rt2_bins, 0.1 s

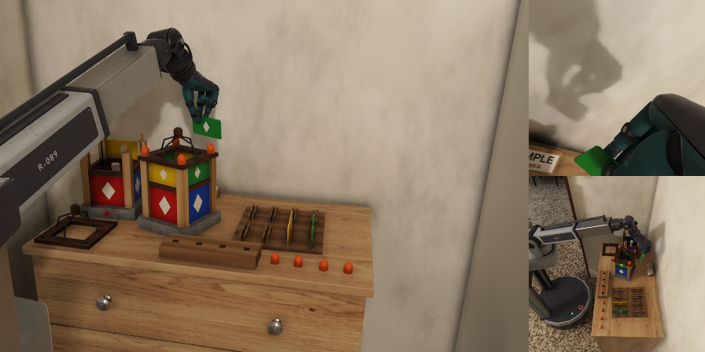R 758 -311 1206, 2 -7 -100, 79 -61 6, 0, tips 15 40 122, 24 54 121, 5 53 122, -8 29 63, -17 31 56. Base. Camera -541 -407 1492, 94 -6 -33, -5 -100 3

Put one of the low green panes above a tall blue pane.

0 130 136 132 129 129 113 255 128 128 128 128 128 128 128 128 128 128 128 128 128 128 128 128 128 128
